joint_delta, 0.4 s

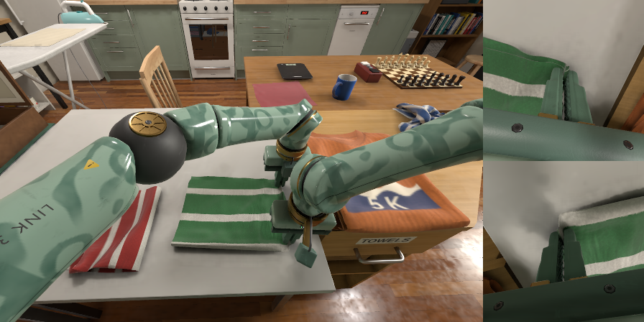R joints 119 31 -121 128 103 -71 116, 406 -108 774, 1 6 -100, 1 100 6, 4. L joints 105 -18 -109 46 -107 92 37, 566 -109 774, 3 4 -100, 2 -100 -4, 5. Torso joints 184. Base. Head 0 46. Camera 219 0 1216, 70 0 -72, 0 -100 0

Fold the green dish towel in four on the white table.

R513490506498526493501502 L514514504526502505508495 B500500500
